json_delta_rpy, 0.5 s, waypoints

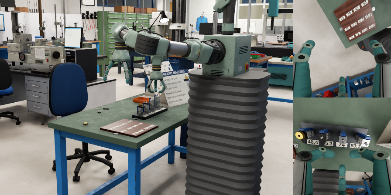R 530 -100 131, 1 0 -100, -41 -91 0, 41, tips 0 -29 133, 25 14 132, -24 14 133. L 425 420 303, 0 0 -100, 0 -100 0, 142, tips 0 82 147, 71 -41 147, -71 -41 147. Base. Camera -611 1779 582, 53 -82 -22, -84 -54 1

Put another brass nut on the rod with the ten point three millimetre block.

{"right": {"position": {"x": -46.6, "y": -207.7, "z": -1.6}, "rotation": {"roll": -0.1, "pitch": 0.2, "yaw": 13.2}, "thumb": {"thumb_x": 0.0, "thumb_y": 0.1, "thumb_z": 0.0}, "index": {"index_x": 0.0, "index_y": -0.5, "index_z": 0.3}, "middle": {"middle_x": -0.8, "middle_y": 0.0, "middle_z": 0.7}}, "left": {"position": {"x": -0.1, "y": 0.1, "z": 0.1}}, "base": {"forward": -0.1, "left": -0.2, "turn_left": 0.0}}
